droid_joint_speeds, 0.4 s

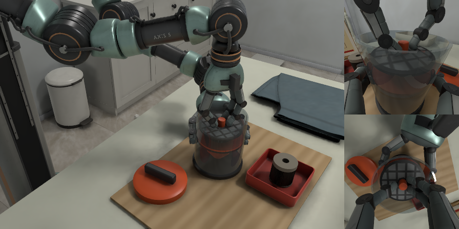R joints 51 -15 53 -9 -102 -35, 644 -91 944, 2 2 -100, 71 71 3, 18, tips 0 -18 145, 12 18 147, -12 17 146. L joints 33 -11 41 72 -58 -9, 643 -81 886, 34 -90 -26, -93 -36 0, 111, tips 0 64 146, 12 -64 147, -12 -64 147. Torso joints 757. Base. Camera 724 -689 1372, -26 78 -57, 95 31 0

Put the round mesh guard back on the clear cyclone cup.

[-0.01, 0.00, 0.11, 0.01, -0.07, -0.04, 0.70, 0.000, -0.025, 0.000, 0.000, 0.011, 0.000, 0.000, 0.016, 0.000, 0.00, 0.00, 0.01, 0.00, 0.00, 0.00, 0.24, 0.000, 0.000, 0.000, 0.000, 0.000, 0.000, 0.000, 0.000, 0.000, 0.000, 0.000, 0.000, 0.000]
